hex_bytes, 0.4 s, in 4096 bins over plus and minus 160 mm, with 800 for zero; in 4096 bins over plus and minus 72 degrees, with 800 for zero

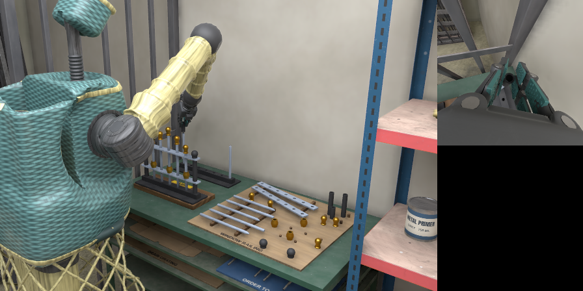R -176 661 2243, -25 71 66, 94 0 35, 19. Base. Camera 915, 0 33 94, 100 0 0

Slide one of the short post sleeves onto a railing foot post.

6B87FF944800800800FFF800800800
